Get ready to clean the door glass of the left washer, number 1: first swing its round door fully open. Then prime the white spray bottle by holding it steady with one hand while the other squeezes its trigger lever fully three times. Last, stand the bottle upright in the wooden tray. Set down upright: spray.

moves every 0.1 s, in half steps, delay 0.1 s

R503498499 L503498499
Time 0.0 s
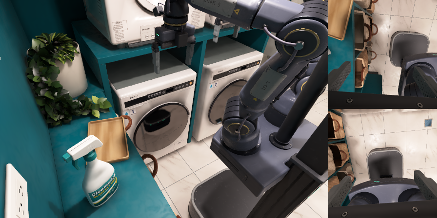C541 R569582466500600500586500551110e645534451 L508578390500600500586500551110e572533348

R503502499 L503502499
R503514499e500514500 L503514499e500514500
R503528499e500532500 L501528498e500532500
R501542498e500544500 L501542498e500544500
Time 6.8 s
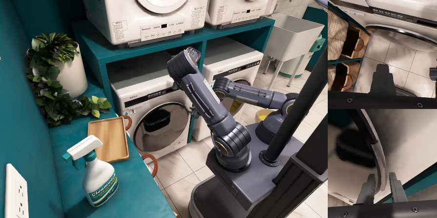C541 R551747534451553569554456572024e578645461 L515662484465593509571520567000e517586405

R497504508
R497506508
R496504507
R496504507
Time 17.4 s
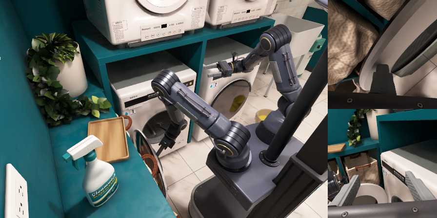C541 R561640495401514492492501600080e615574447 L492728412451582471529547583000e502606410

hold
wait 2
L504490501501498503500
L509476504501496506500
L519454511503492507500
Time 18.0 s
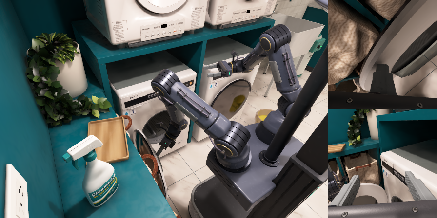C541 R561640495401514492492501600080e615574447 L493727412450581470527548584000e503606410

L526432512503488509500
L526412505502484516500
L522400493502482518500
L513398477501480520500
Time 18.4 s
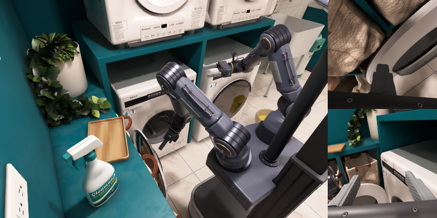C541 R561640495401514492492501600080e615574447 L497714414446578467517548586000e509596408

L505398467498478521525
L501396462498478521500
L501398462498480521540
L501398462498480521540
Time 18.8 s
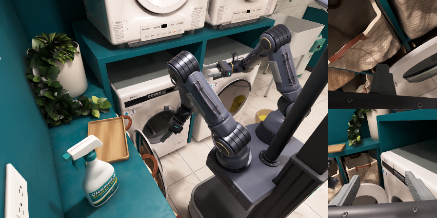C541 R561640495401514492492501600080e615574447 L498691408441570459496548588000e519581398

L499396461500478522540
L501396460500478522540
L499398458498478521540
L493400452500478522540
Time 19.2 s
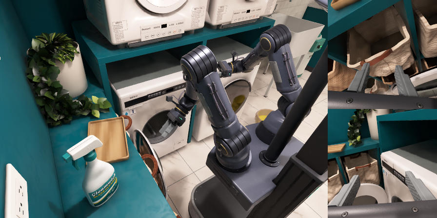C541 R561640495401514492492501600080e615574448 L499670400438561450476546586051e529571384

L489406445502476523534
L481414435504476527500
L471424428505476525500
L461440421508478524500
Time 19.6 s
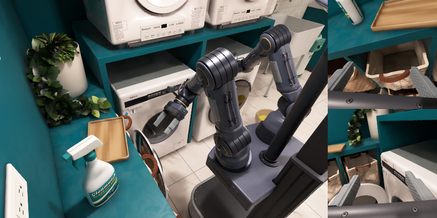C541 R561640495401514492492501600080e615574448 L496650389438552441455538581099e538566367

L454452414509478526500
L451470415511482524500
L445484410512482522500
L443496412512484522500
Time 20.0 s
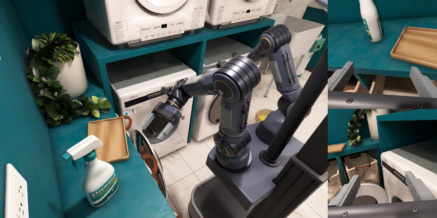C541 R561640495401514492492501600080e615574448 L486640371440545434437523574099e547566353

L442500413513486521500
L446502423512488518500
L455502434511490517500
L469502453507494512500
